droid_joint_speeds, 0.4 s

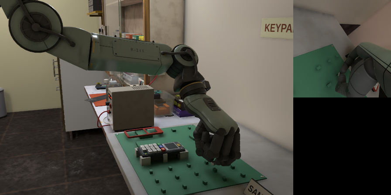R joints -14 15 67 -40 -77 74, 597 -7 18, -11 -11 -99, 57 -82 3, 0, tips 22 43 129, 25 67 131, 8 54 79, -13 51 70. Torso joints 826. Base. Camera 397 -592 342, 7 96 -26, 100 -8 -1

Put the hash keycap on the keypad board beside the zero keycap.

[-0.05, 0.20, -0.29, 0.04, -0.40, 0.66, 1.00, 0.000, 0.000, 0.000, 0.000, 0.000, 0.000, 0.000, 0.000, 0.000, 0.000, 0.000, 0.000, 0.000, 0.000, 0.000, 0.000]
